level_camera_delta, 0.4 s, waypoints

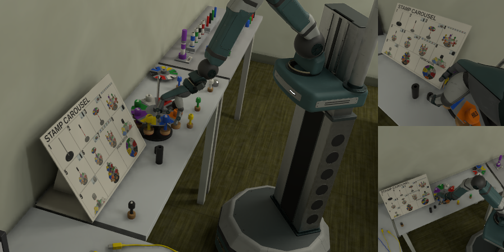R 3 934 1426, -9 90 -44, -99 -1 17, 28, tips 15 17 125, 15 76 126, 7 44 74. Base. Camera 1071, 5 55 83, 100 -9 0

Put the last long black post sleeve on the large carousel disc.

R484539450493499500501t500500500i500500500m500500500 B500500500
